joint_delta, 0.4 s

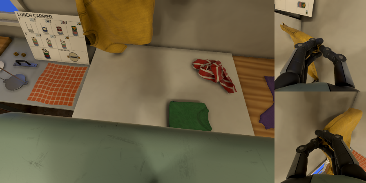R joints 128 13 -112 91 -55 -9 -20, 709 21 1271, 75 18 -64, -63 -11 -77, 0, tips 0 -3 144, 23 -5 143, 0 13 150, -23 -3 143. L joints 144 47 -122 114 -71 -11 -17, 637 295 1288, 73 15 -66, 65 13 75, 1, tips 0 6 143, 23 -1 143, 0 -13 148, -23 -1 144. Torso joints 791. Base. Head 6 64. Camera 117 7 1496, 43 4 -90, 10 -100 0

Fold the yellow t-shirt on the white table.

R497516502576457530565500t500514493i500500500m500481492r500499500 L493512510550471569522499t500491495i500500500m500514495r500500500 T499 B500500500
